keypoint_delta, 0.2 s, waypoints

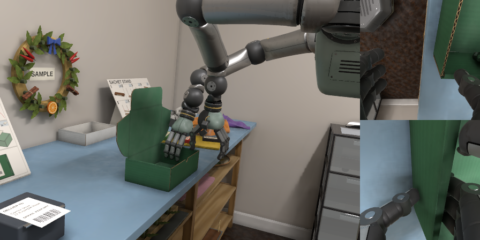R 6 355 1169, -25 93 -27, -31 -34 -89, 4, tips 0 -8 142, 23 14 146, 0 13 146, -23 12 146. L 122 303 1103, -2 99 12, -92 -6 39, 92, tips 0 56 146, 23 -54 147, 0 -54 147, -23 -54 147. Base. Camera 391, 2 18 98, 100 -8 0

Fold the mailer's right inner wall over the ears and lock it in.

R500501501500501503497498495t500498501i500501500m500501500r500501500 L491481495515507491508494496t500498501i500500500m500500500r500500500 B500500500
